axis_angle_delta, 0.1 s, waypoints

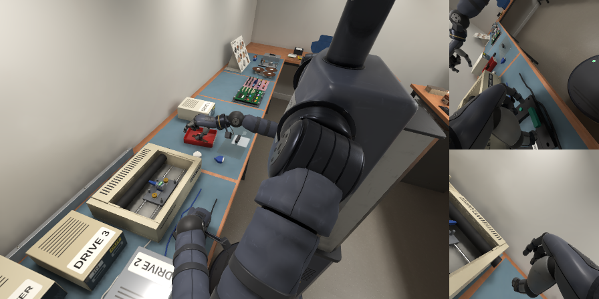R 502 -229 180, 56 10 -82, 77 31 56, 32, tips 15 15 124, 15 79 125, 6 43 74, -10 41 66, -21 39 59. L 290 128 54, 18 0 -98, -3 100 0, 40, tips 15 -10 124, 15 -86 125, 6 -44 74, -10 -40 66, -21 -39 59. Base. Camera 130 491 764, 21 -74 -63, -93 -35 10

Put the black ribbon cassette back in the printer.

right position: 0.1 0.0 0.0; gripper: 3.2; thumb: 0.0 0.0 0.0; middle: 0.0 0.0 -0.1; ring: 0.0 0.0 0.0; little: 0.0 0.0 0.0
left position: 0.0 0.0 -2.4; gripper: 3.1; thumb: 0.0 -0.5 0.0; index: 0.0 0.8 0.0; middle: 0.0 0.0 0.0; ring: 0.0 0.0 -0.1; little: 0.1 0.0 -0.1
base: 0.0 0.0 0.0
